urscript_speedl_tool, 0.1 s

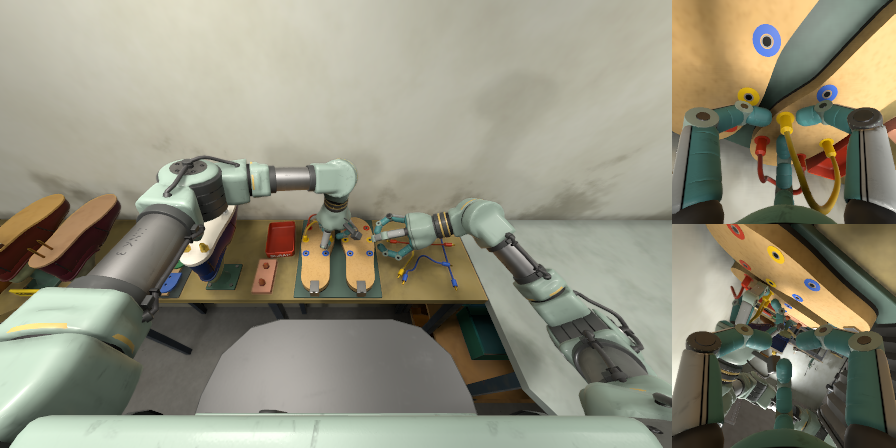R 102 474 358, -86 49 12, -9 9 -99, 29, tips 0 -23 133, 19 11 133, -20 12 133. L -17 545 416, -10 99 3, -36 -1 -93, 29, tips 0 22 133, 19 -12 132, -19 -11 133. Base. Head 0 49. Camera 581, 0 75 66, 100 0 0

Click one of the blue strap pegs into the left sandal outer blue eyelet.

speedl(in_tool([0.000, 0.000, 0.000, 0.00, 0.00, 0.00]), a=5) # right
rq_move(202) # right
set_thumb([0.000, 0.000, 0.000]) # right
set_index([0.000, 0.000, 0.000]) # right
set_middle([0.000, 0.000, 0.000]) # right
speedl(in_tool([-0.003, -0.002, -0.109, -0.01, 0.00, 0.05]), a=5) # left
rq_move(203) # left
set_thumb([0.000, 0.000, 0.000]) # left
set_index([0.000, 0.000, 0.000]) # left
set_middle([0.000, 0.000, 0.000]) # left
set_base([0.000, 0.000, 0.00])
set_head([0.00, 0.00])
